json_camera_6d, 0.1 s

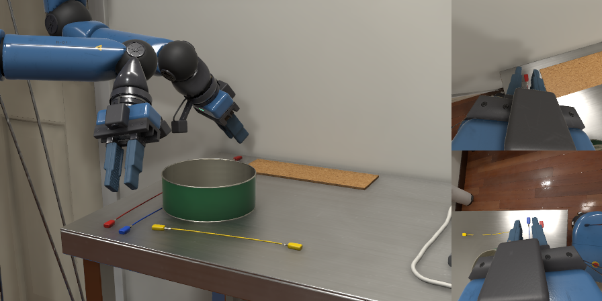R -162 47 1027, -4 89 -45, -93 13 33, 23. L 22 -37 1374, 50 58 64, 58 33 -75, 23. Camera 389, -2 -96 -27
{"right": {"position": [-0.162, 0.047, 1.027], "rotation": [-0.354, -0.428, -0.832, -0.935, 0.128, 0.332], "gripper": 0.023}, "left": {"position": [0.022, -0.037, 1.374], "rotation": [0.646, -0.743, 0.174, 0.578, 0.327, -0.747], "gripper": 0.023}}

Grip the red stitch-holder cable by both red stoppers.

{"right": {"position": [-0.172, 0.070, 1.033], "rotation": [-0.231, -0.440, -0.868, -0.963, -0.025, 0.268], "gripper": 0.023}, "left": {"position": [0.026, -0.024, 1.378], "rotation": [0.499, -0.792, 0.352, 0.743, 0.182, -0.644], "gripper": 0.023}}
